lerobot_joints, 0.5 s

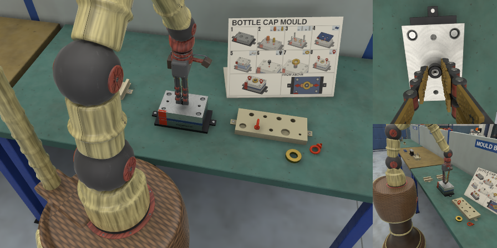R joints -16 8 32 106 0 34 -98, 485 134 978, 0 0 -100, -92 -40 0, 23. Torso joints 277. Base. Camera -203 -402 1807, 53 40 -75, 59 -81 -2
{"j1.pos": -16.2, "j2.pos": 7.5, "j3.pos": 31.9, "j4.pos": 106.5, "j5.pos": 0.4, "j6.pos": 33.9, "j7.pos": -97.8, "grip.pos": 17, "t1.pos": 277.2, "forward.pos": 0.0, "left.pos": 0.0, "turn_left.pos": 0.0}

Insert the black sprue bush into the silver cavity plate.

{"j1.pos": -16.3, "j2.pos": 10.3, "j3.pos": 33.5, "j4.pos": 105.5, "j5.pos": 0.3, "j6.pos": 30.9, "j7.pos": -97.6, "grip.pos": 0, "t1.pos": 276.7, "forward.pos": -0.2, "left.pos": -0.1, "turn_left.pos": 0.0}
